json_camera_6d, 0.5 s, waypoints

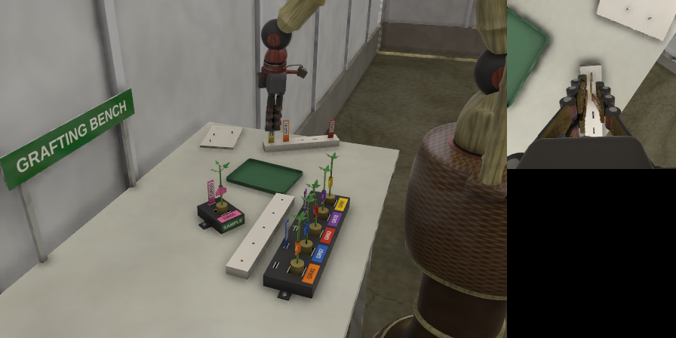R 56 -140 1460, -2 79 61, -16 -61 78, 14. Base. Camera 669, -1 -88 -48
{"arm": {"position": [0.056, -0.140, 1.460], "rotation": [-0.987, 0.083, -0.139, -0.161, -0.606, 0.779], "gripper": 0.014}, "base": [0.000, 0.000, 0.000]}

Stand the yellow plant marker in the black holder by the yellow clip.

{"arm": {"position": [0.056, -0.141, 1.461], "rotation": [-0.987, 0.085, -0.138, -0.161, -0.600, 0.783], "gripper": 0.000}, "base": [0.000, 0.000, 0.000]}
